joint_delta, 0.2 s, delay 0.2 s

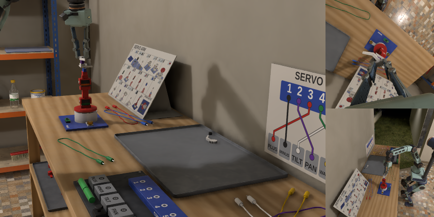R joints -27 26 13 67 -4 80 -11, 494 344 315, 9 11 -99, -76 65 0, 25. Torso joints 287. Base. Camera 91 -1402 540, 39 88 -25, 91 -40 1

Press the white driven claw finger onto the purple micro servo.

R483500474512512487493475 B500500500
